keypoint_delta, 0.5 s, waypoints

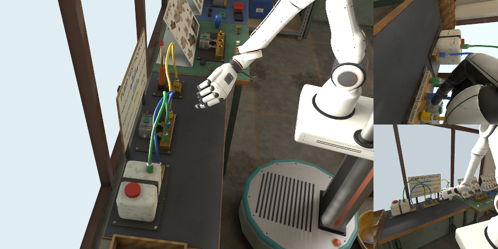R 97 1005 1111, -71 70 11, -22 -6 -97, 19, tips 21 38 177, 22 95 178, 9 62 105, -14 57 94, -30 55 85. Camera 1115, 3 72 70, 100 -4 0

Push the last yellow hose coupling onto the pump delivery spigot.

R541485516525519502526523510t500500500i499500500m500500501r500500499l500500500
